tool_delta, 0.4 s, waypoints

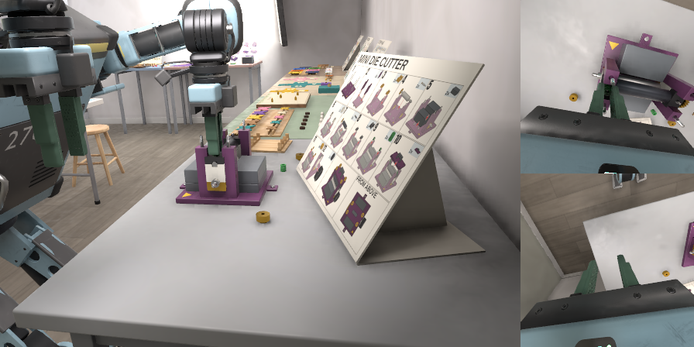R -242 124 469, 0 100 -1, 18 1 98, 37. L -94 198 735, 0 100 1, 18 -1 98, 12. Base. Camera 311, -1 33 94, 100 4 0

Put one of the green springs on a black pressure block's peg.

R500501500499500500500 L500500502501500500512 B501500500
